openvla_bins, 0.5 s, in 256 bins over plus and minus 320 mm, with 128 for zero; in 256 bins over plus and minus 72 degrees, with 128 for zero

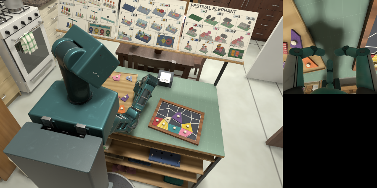R -7 45 1221, -7 69 72, 60 61 -52, 28, tips 0 -23 136, 19 11 137, -19 11 136. Base. Camera 965, 8 -70 -71

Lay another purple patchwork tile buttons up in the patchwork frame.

92 117 147 128 115 114 49 128 128 128 128 128 128 128 128 128 128 128 128
